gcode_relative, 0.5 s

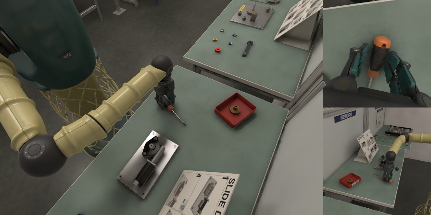R 568 216 27, 1 0 -100, 22 97 0, 48. Camera 960 -134 746, -44 36 -83, 71 70 -8

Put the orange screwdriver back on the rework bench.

G91 G1 X-16.2 Y-14.2 Z96.6 A10.4 B-11.8 C-1.1 S76.5
